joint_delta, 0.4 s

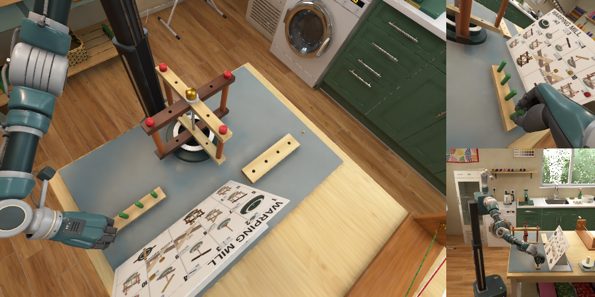R joints 1 51 44 41 72 -80 -87, 318 -675 69, 1 1 -100, 94 34 2, 5, tips 16 37 125, 20 57 126, 4 56 126, -13 69 122, -28 71 109. Torso joints 898. Base. Camera 584 -604 726, -11 41 -91, 89 44 9

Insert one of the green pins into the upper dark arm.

R506502496495499500499495t495503498i501495498m499498499r500500500l500500500 B500500500
